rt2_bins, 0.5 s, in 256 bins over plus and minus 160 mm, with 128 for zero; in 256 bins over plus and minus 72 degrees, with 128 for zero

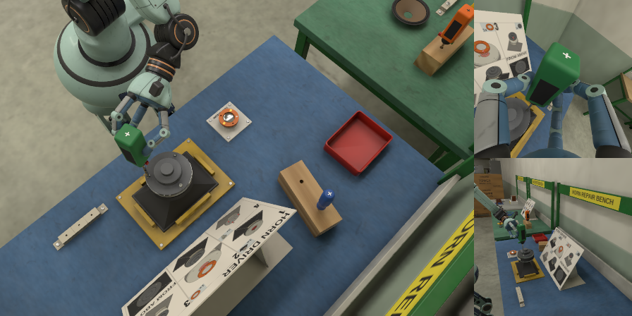R 371 -191 1165, 35 -88 -33, -93 -35 -5, 32, tips 0 -39 146, 11 13 142, -7 13 140. Base. Camera 769 -290 1909, -27 29 -92, 71 70 1

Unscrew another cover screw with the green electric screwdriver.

0 128 128 130 128 128 128 225 128 128 128 128 128 128 128 128 128 128 128 128
